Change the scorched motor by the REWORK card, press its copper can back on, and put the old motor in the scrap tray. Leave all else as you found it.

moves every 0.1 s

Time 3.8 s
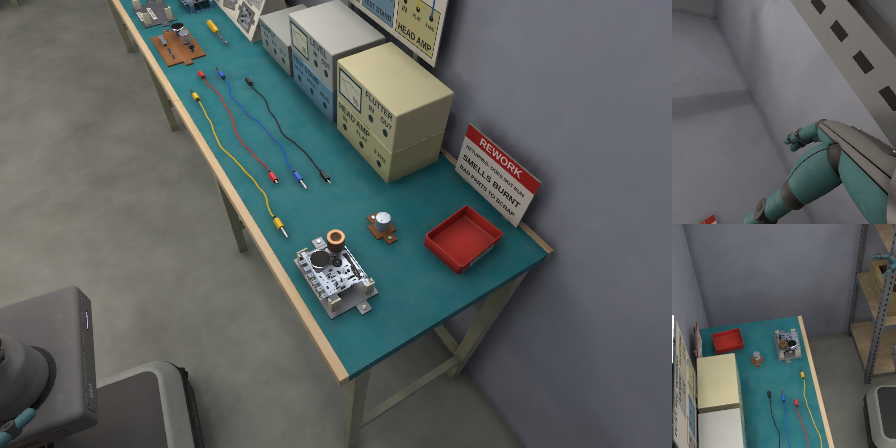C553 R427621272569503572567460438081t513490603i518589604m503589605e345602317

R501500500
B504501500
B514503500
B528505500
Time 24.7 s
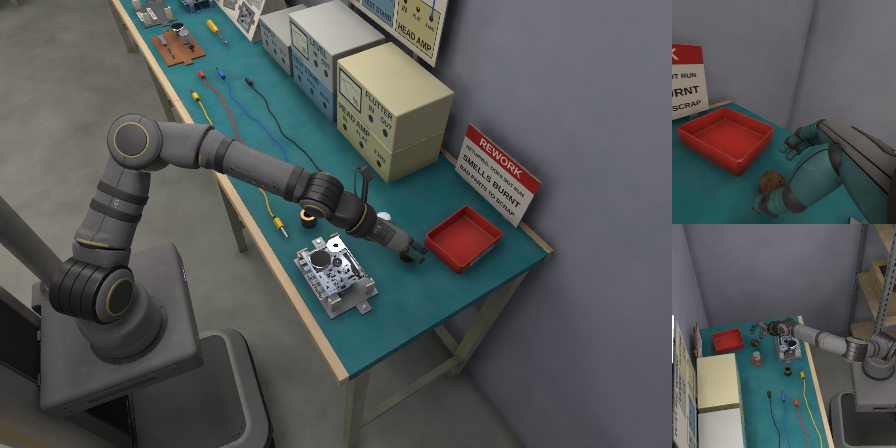C553 R536677372545581536568494427055t513505605i518572605m504572606e420628388

R474480520504500501500i500501500
R466490526504500501500
R462497528504500501500
R467500524
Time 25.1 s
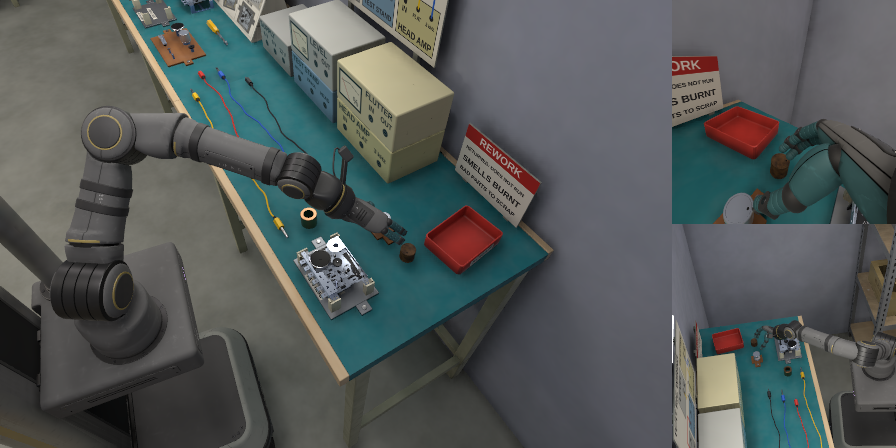C553 R527672379545580540568498427056t512505605i518573605m504573606e410626391

R475501518502500501500
R486501511
hold
hold
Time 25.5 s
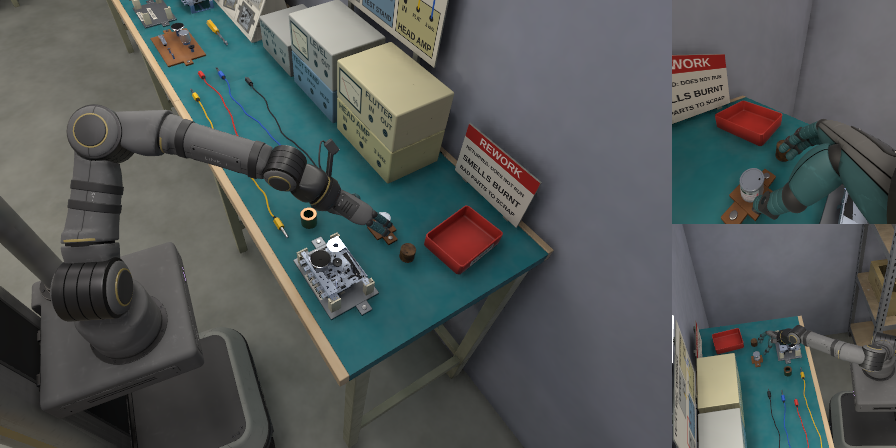C553 R520672384544580541568500427056t512505605i518573605m504573606e403627392

hold
R500500499
hold
R502503501t500502500i500495500m500495500
R505510504
R509518508i500495500m500495500
R513524511t500503500i500495500m500494500
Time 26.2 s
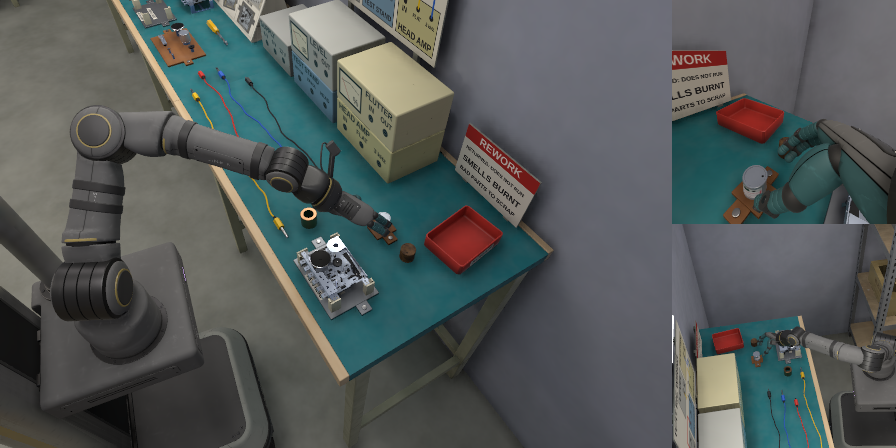C553 R521675386544580541568500427050t513506605i518568605m504568606e404628393

R514525512i500495500m500494500
R512522511i500495500m500494500
R508516508t500503500i500495500m500494500
Ri500495500m500494500
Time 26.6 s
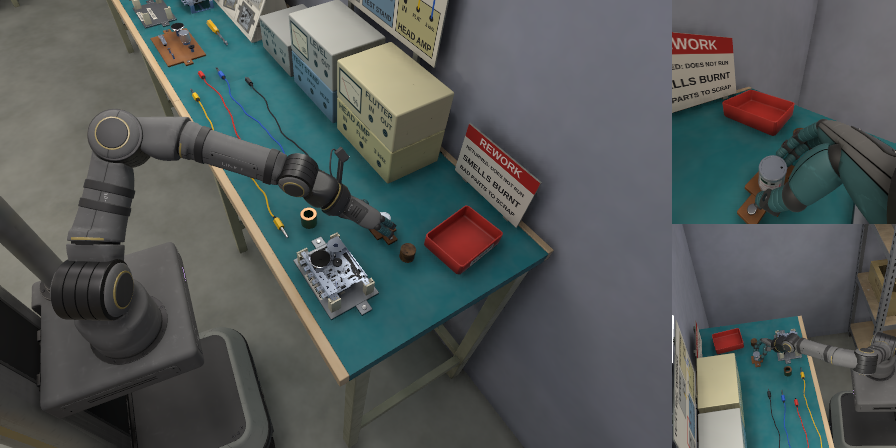C553 R525682389544580541568500427040t513509605i518562605m504561606e408632395

Rt500504500i500495500m500494500
Rt500505500i500495500m500494500
Rt500505500i500495500m500499500
Rt500506500i500499500m500500499
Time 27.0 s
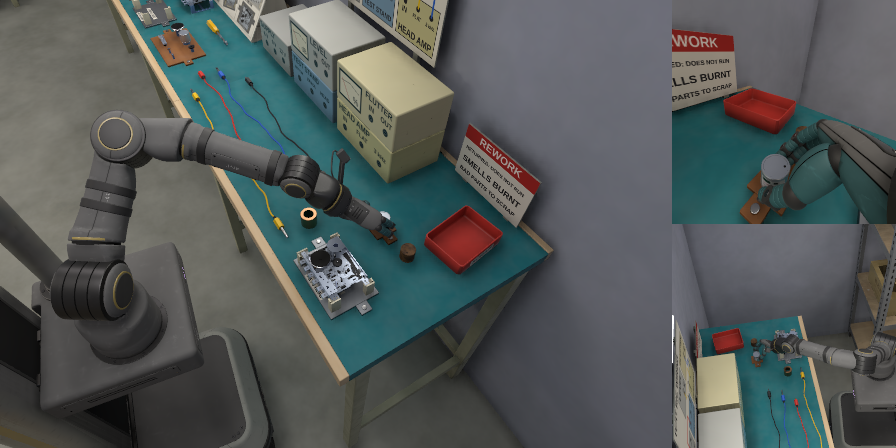C553 R526683390544580541568500427030t513514605i518557606m504556606e409632395

Rt500507500m500500499
Rt500507499
Rt500504499i500496499m500498499
Rt500506498i500492498m500496498
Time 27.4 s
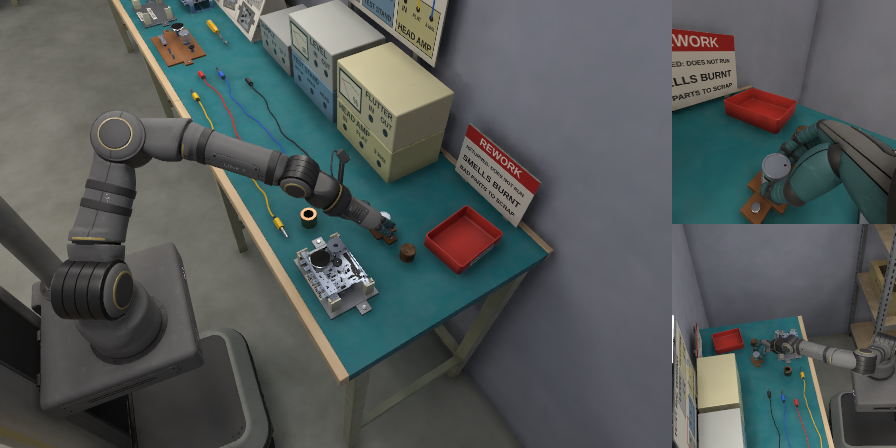C553 R525683390544580541568500427027t513518605i518558606m503557606e409632395

Rt500510498i500490498m500494499
Rt501510498m500495499
R500498499i499493498
R500494500i499493498
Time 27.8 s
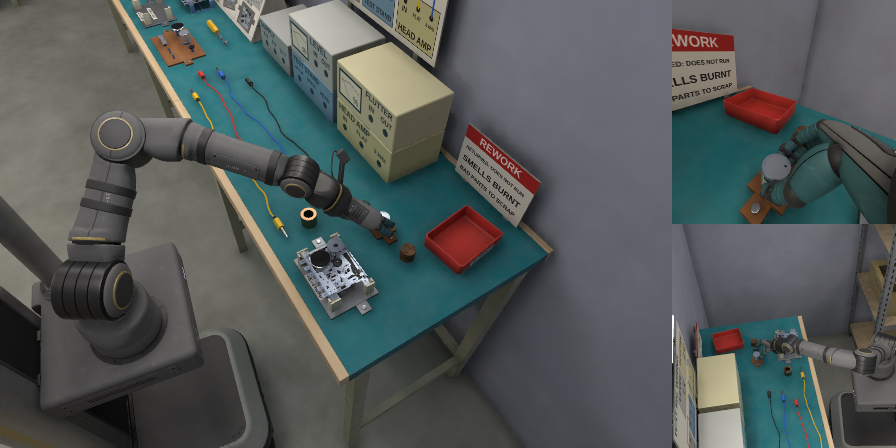C553 R526683390544580541568500427026t512518605i518556606m503556605e409632395

R500487500
R500480500
R498474497
R494470494499500501500
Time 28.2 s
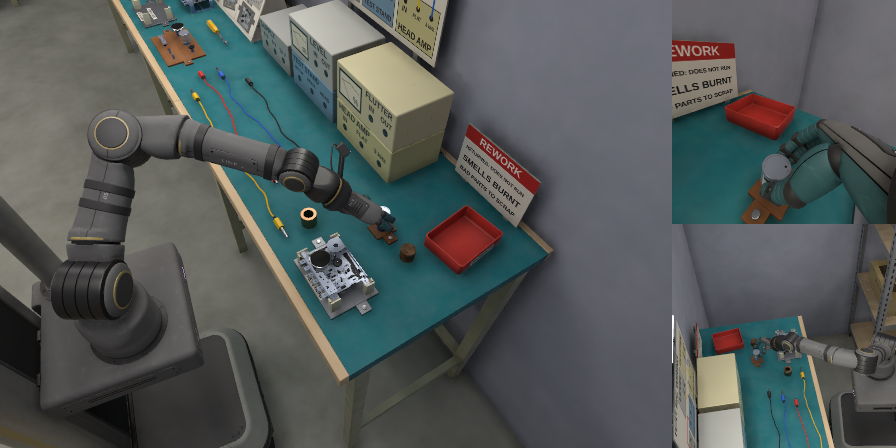C553 R525678390544580541568500427026t513518605i518556605m503556605e408631395

R486472488
R477480481499500502500e478489495
R467490474499500502500e471486492
R460497468
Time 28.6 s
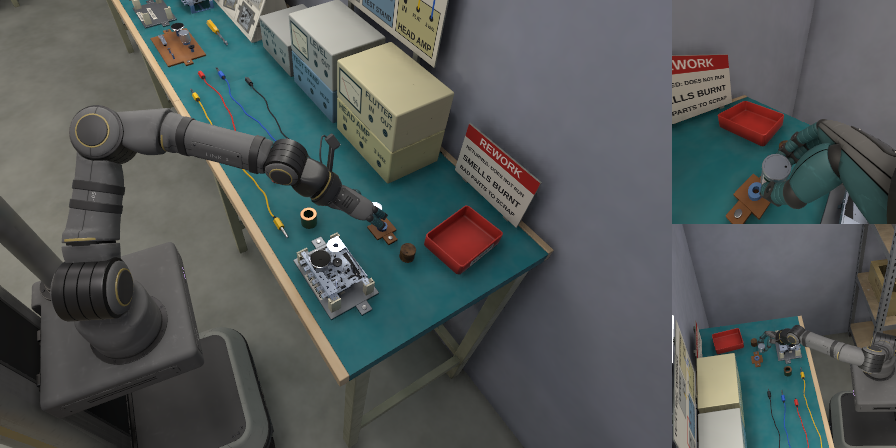C553 R519671385543581540568500427026t513518605i518556605m503556605e402628393

R458502467498500502500
R460504468
R467504474
R475503480
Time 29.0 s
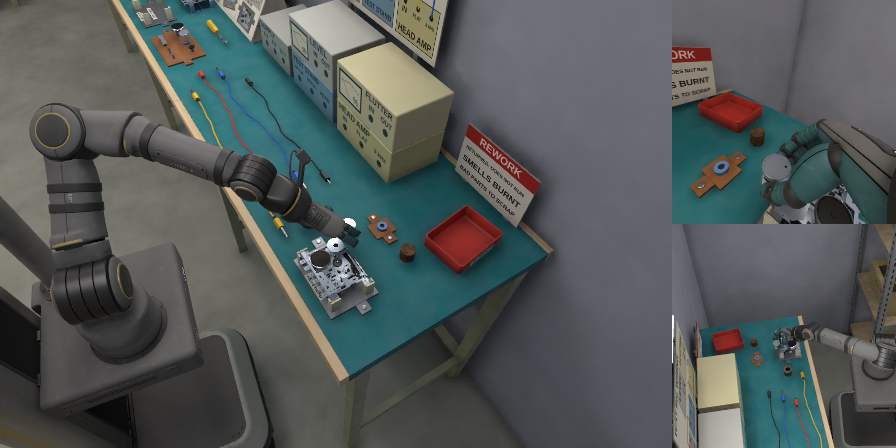C553 R506671375542582539569500427026t513518605i518556605m503556605e390623388

R484502487499500501500
R492502492
R497501496
hold
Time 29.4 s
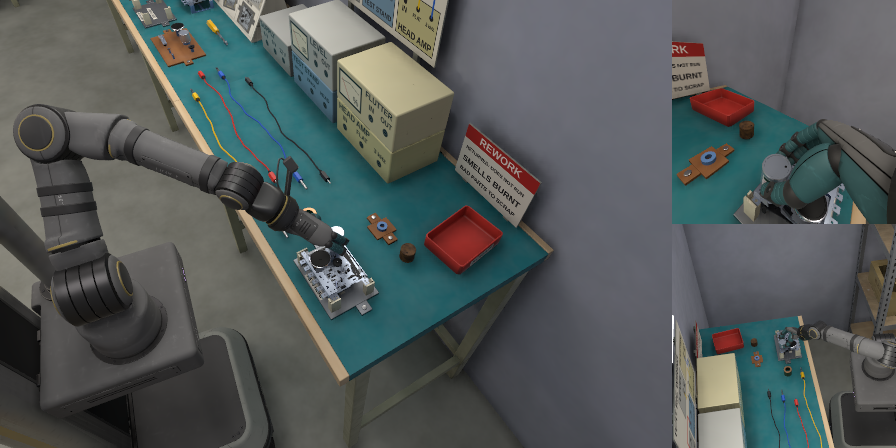C553 R501672371541583538569500427026t513518605i518556605m503556605e387622387

hold
hold
R501502499
R500504499501500501500
R500506499
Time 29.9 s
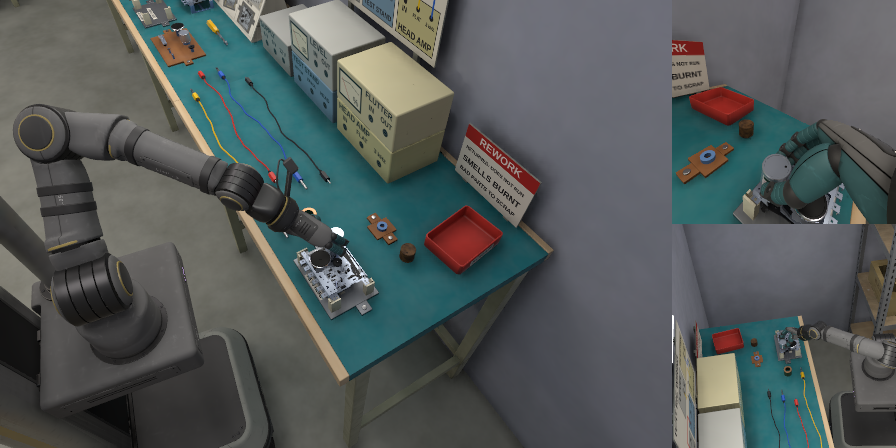C553 R501673371541583539569500427026t513518605i518556605m503556605e387622387

R500506499
R500505499
R501504499
R501504499
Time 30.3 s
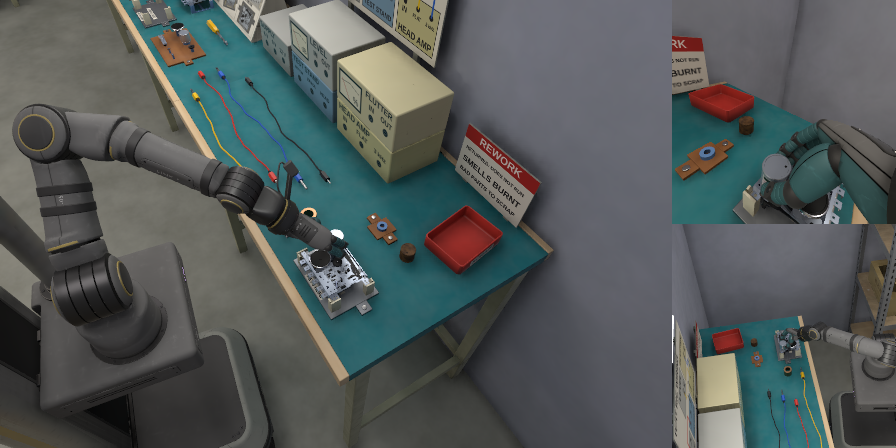C553 R501674371540583539569501427026t513518605i518556605m503556605e387621386

R501504499
hold
hold
R500501500
hold
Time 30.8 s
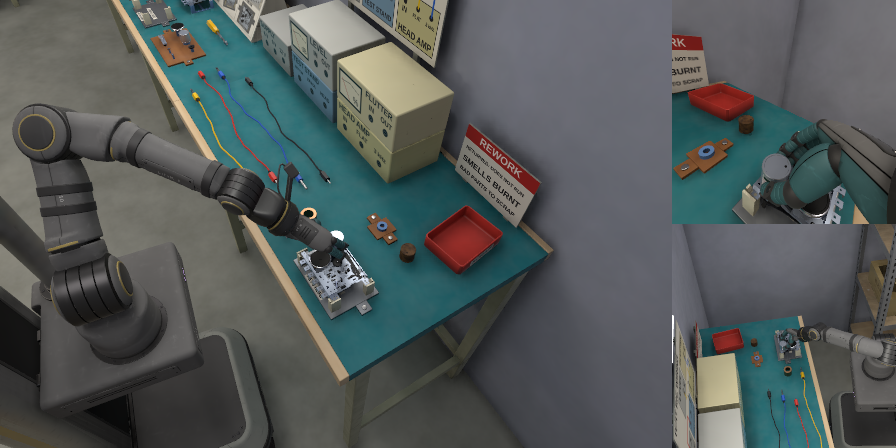C553 R501675371541583539569501427025t513518605i518556605m503555605e388621386

hold
Rt500505499i500496499m500498499
R501500500t499500500i500499500m500499500
Rt500499500i500501500m500501500
Rt500499500i500502500m500502500
Rt500498500i500502500m500503500
R501498499t500497500i500503500m500503500
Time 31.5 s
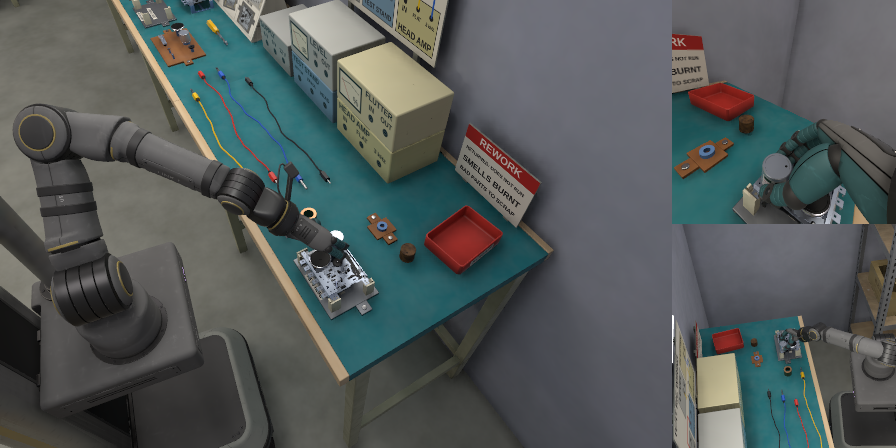C553 R501675371540583539569501427031t513515605i518558606m503558605e388621386

R500492499t500492500i500510500m500510500
R500484499t500488500i500515500m500515500
R499475501500500499500t500489500i500514500m500514500
R496470504t500494500
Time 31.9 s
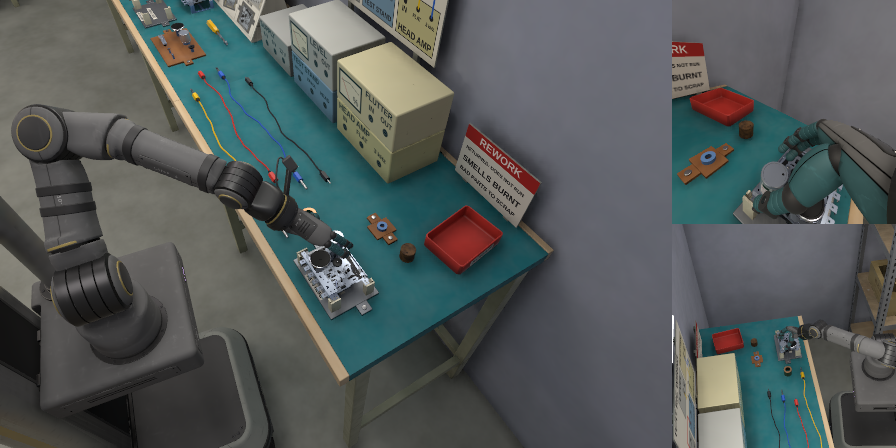C553 R501670371541583539569501427057t513504605i518573606m503573606e387621386

R489474510e483515509
R481482517
R470491526t500501500
R463497533
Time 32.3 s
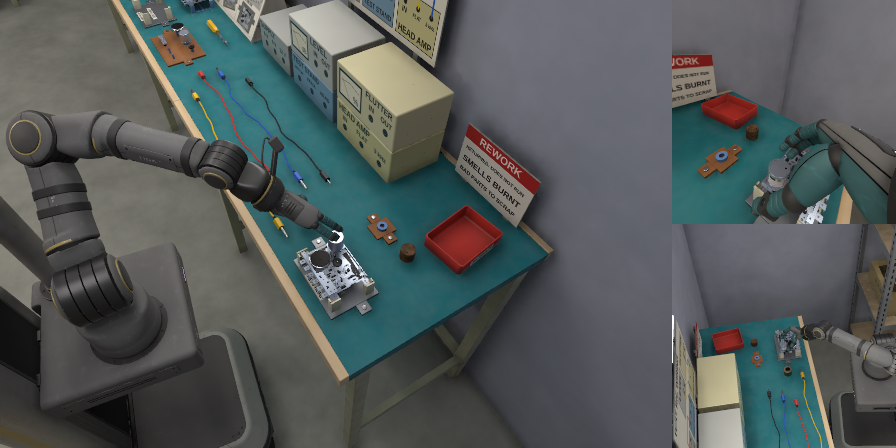C553 R494664377541582539569500427060t513503605i518575606m503575605e380627389

R460503535
R463508533501501499500
R472517525
R481525517500500500500
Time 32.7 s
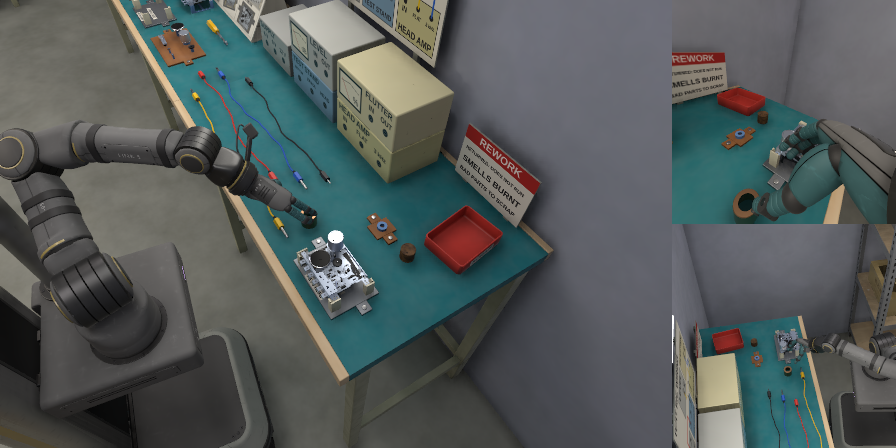C553 R482667388543582539568500427059t513504605i518575606m503575605e366638390

R490527508e488504494
R496524503e494497494
R499515500
R500508500
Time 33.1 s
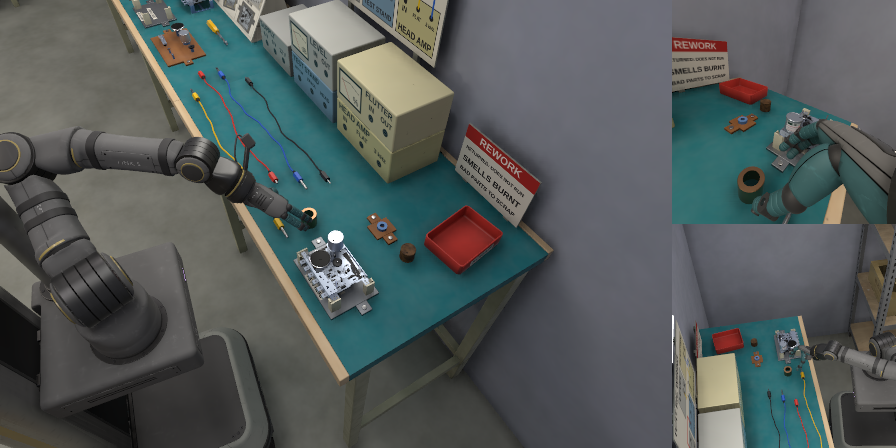C553 R481675389542582539568500427059t513504605i518575606m503575605e363639388

hold
hold
hold
R505507502t500502500i500499500m500497500
R509514506t500504500i500497500m500495500
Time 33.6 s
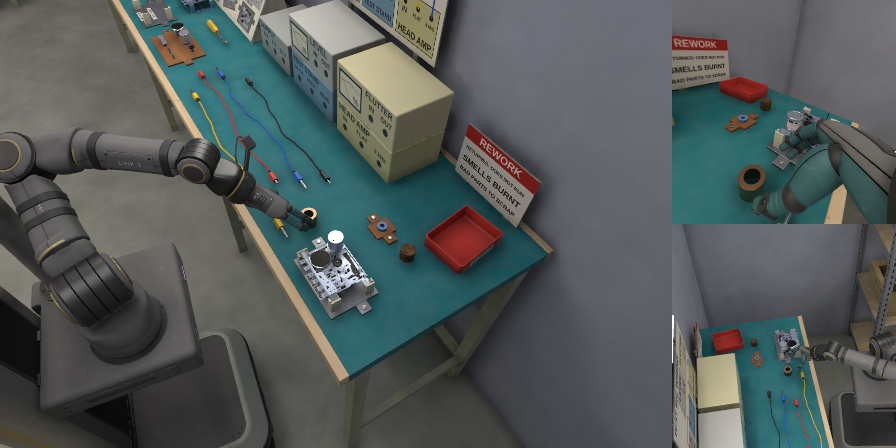C553 R481676390542582539568500427057t513504605i518575606m503573605e363639388

R513523510m500495500
R515527512t500504500i500497500m500495500
R514526511t500504500i500497500m500495500
R512521509i500497500m500495500
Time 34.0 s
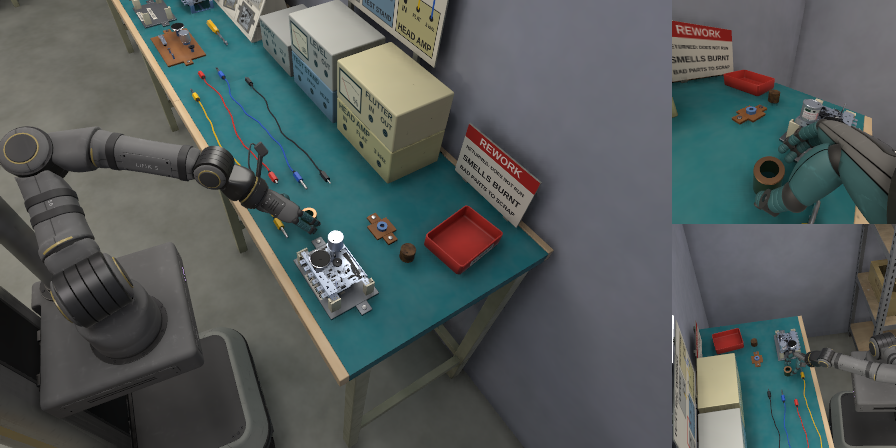C553 R485684393542582539568500427048t513509605i518571606m503567606e368639391

R508513505t500504500i500496500m500495500
Rt500504500i500496500m500495500
Rt500504500i500496500m500494500
Rt500504500i500495500m500494500
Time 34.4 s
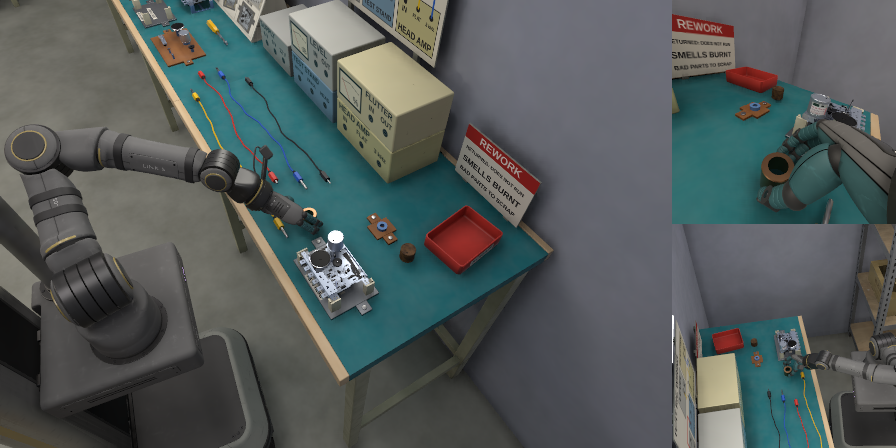C553 R487686395542582539568500427038t513513605i518566606m503560606e370639393

Rt500504500i500494500m500494500
Rt500505500i500494500m500499500
Rt499500500i500494500
Ri500493499
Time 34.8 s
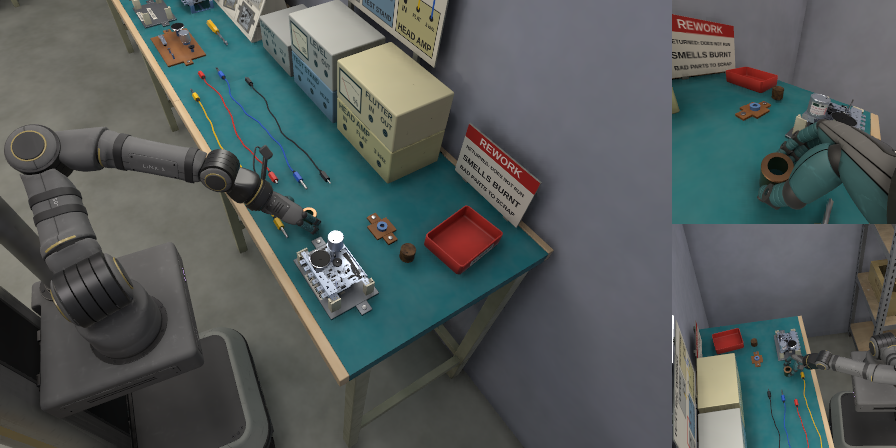C553 R487686394542582539568500427033t513514605i518559606m503559606e370639393

Ri500493499
Rt500507499i499497499m500497499
Rt501514498i499496499m500496499
R500499499
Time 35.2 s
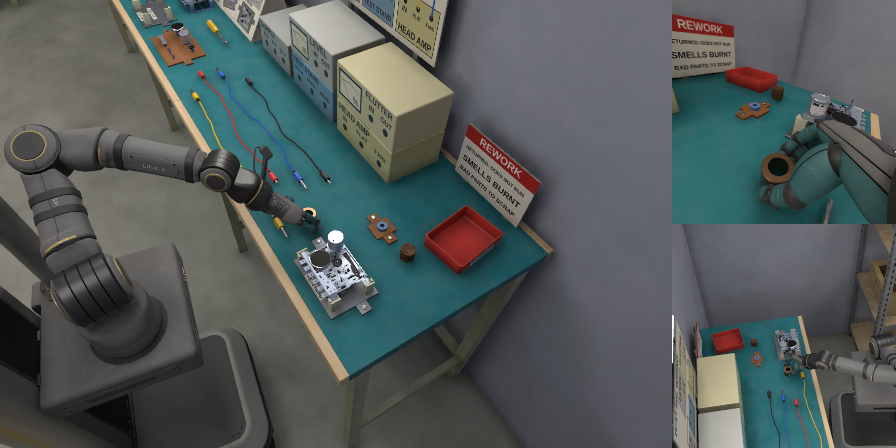C553 R487686394542582539568500427031t513515605i518558605m503558606e370639393

R500494499t501510498
R501486499t501510498
R501474500500500501500i500494498
R502464499
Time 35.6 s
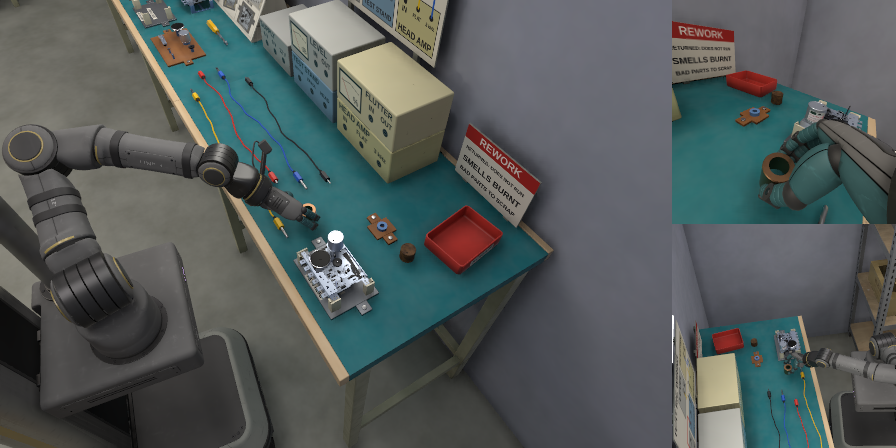C553 R487683394542582539568500427030t513516604i518558605m503559606e370638392

R502456497499500501500i500494499
R505453494499500501500e505494500
R510458486499500501500e511489500
R516468477499500502500
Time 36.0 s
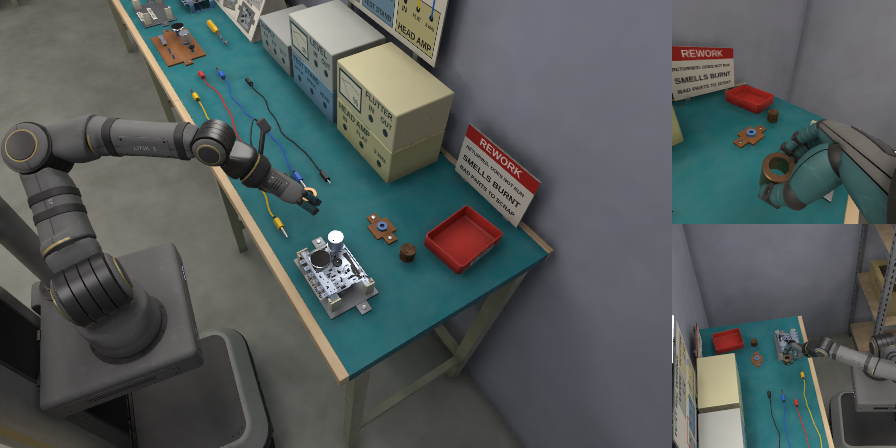C553 R488667392540583538568500427030t513516604i518558606m503559606e371636392

R523482466
R528492459499500501500
R528500457499500501500
R526503460498501501500
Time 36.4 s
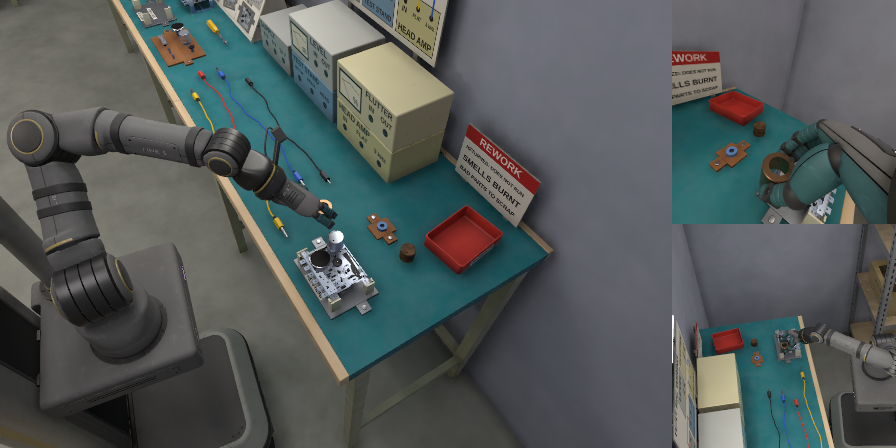C553 R496664380539584537568501427030t513516604i518558606m503559606e380627390

R521503468t500510498m501495498
R515502476
R509501486
R504501493500500500500
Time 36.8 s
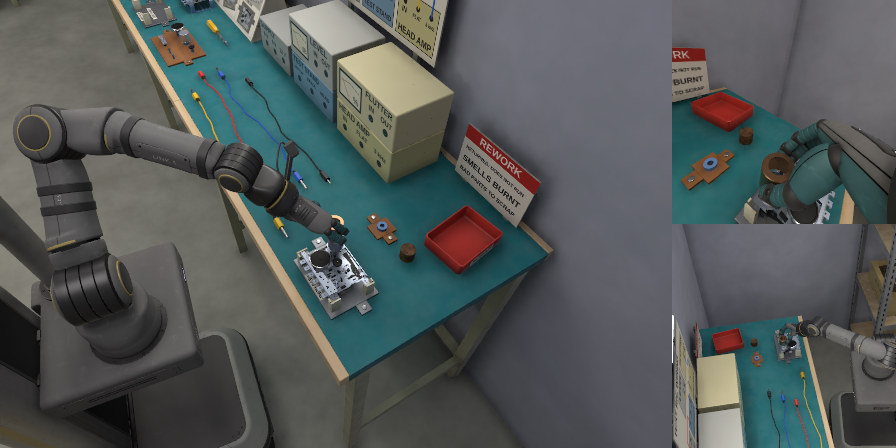C553 R501665372539585536568500427030t513515604i518558606m504558605e386622387

hold
R501500499
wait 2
R501503499500500499500
R501506498500500497500
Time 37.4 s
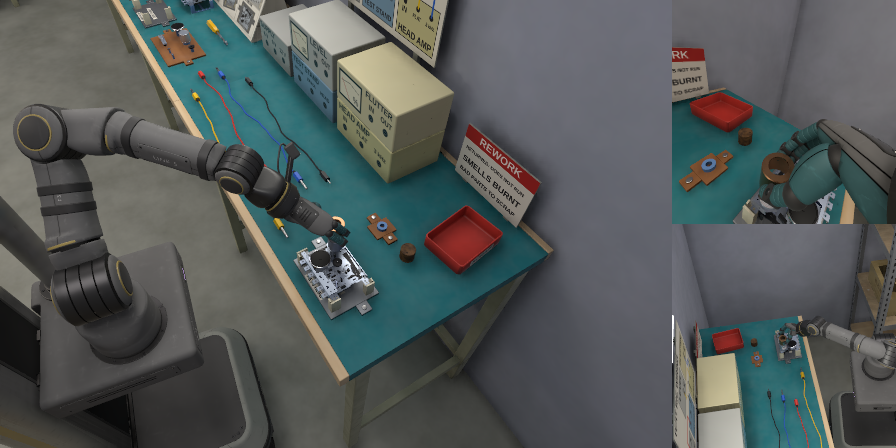C553 R501666372539585536568500427030t513515604i518558606m504558605e387622387

R501507498
R501507499
R501506500
R501507500
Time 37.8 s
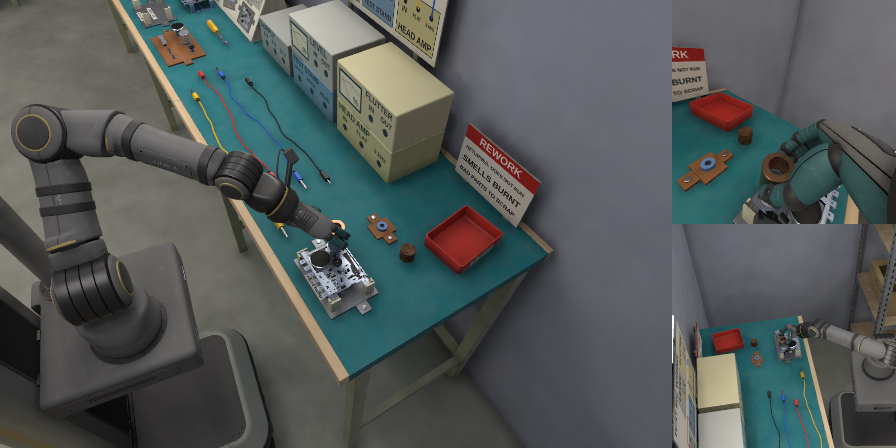C553 R502668372541584536568498427030t513515604i518558606m504558605e386621386

R501509499
R501512499
R501514499
R500514499e503500500
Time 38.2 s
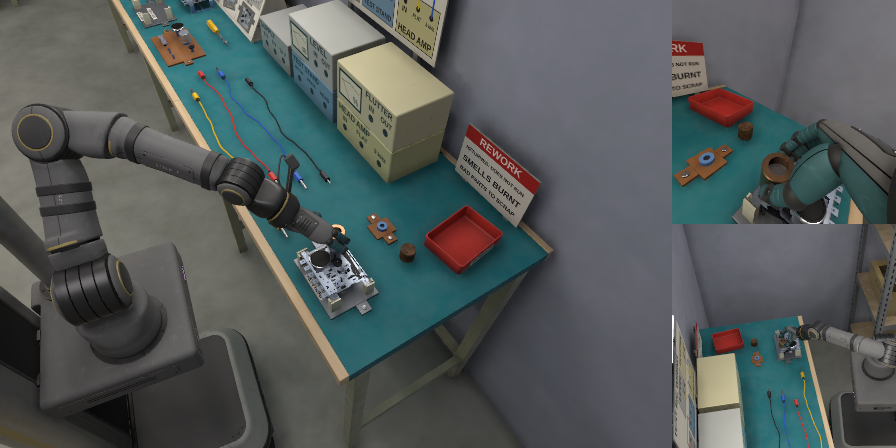C553 R502672372541584536568498427030t513515604i518558606m504558605e387621386

R500513499e502500500
R500511499e502500500
R501509500e502499499
R501507500e502499499
